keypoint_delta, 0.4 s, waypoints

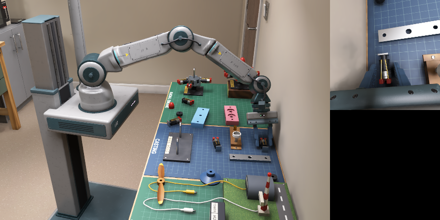R 370 707 1061, 5 87 -49, -99 12 11, 38. Base. Camera 1530, -1 47 89, 100 1 0

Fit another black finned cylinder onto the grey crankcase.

R500489500463505504538496496 B500500500
